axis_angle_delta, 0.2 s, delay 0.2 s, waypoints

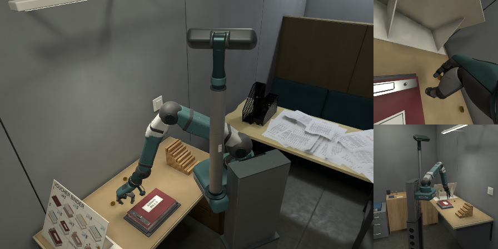R 264 525 86, 8 -3 -100, 27 96 0, 22, tips 15 21 125, 15 72 125, 6 44 74. Base. Camera -771 536 1188, 79 -28 -54, -36 -93 -4

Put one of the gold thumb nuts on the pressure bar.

position: 4.5 3.9 -1.6; rotation: 0.16 0.38 -0.91 6.6; gripper: 2.2; thumb: 0.0 0.0 0.0; index: 0.0 0.0 0.0; middle: 0.0 -0.1 -0.1
base: 0.0 0.0 0.0
